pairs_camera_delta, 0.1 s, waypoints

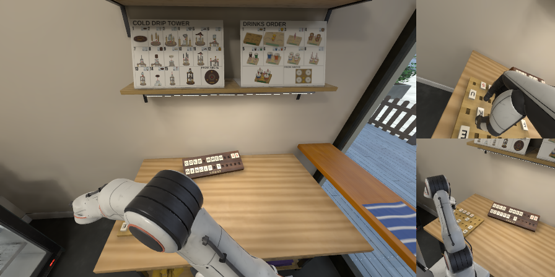R -400 357 734, -6 81 58, 20 -56 81, 27, tips 21 33 177, 21 101 178, 9 61 105, -14 57 94, -30 55 84. Base. Camera 805, 0 -83 -56

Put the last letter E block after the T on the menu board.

position x=-23 y=+49 z=-35 rotation rx=+0.1 ry=-10.2 rz=-10.1 grip=-1 thumb thumb_x=+0 thumb_y=+0 thumb_z=+0 index index_x=+0 index_y=-2 index_z=+0 middle middle_x=+0 middle_y=+0 middle_z=+0 ring ring_x=+0 ring_y=+0 ring_z=-1 little little_x=+0 little_y=+0 little_z=+0 | base forward=+1 left=-1 turn_left=+0.0
